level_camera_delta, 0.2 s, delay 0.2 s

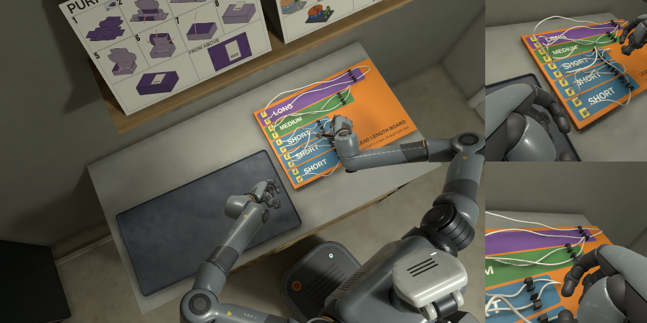R 267 1396 534, -20 98 7, 40 2 91, 6, tips 17 30 108, 25 62 109, 6 44 74, -13 40 67. L 57 1343 267, 70 69 -19, 13 -38 -92, 10, tips 17 -28 108, 26 -65 109, 6 -44 75, -13 -40 66. Base. Camera 1508, -5 96 29, 100 5 0

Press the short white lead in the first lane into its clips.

R461520506501512499499t500500500i500500500m500500500r500500500 L500499499500500500499t500500500i500500500m500500500r500500500 B500500500
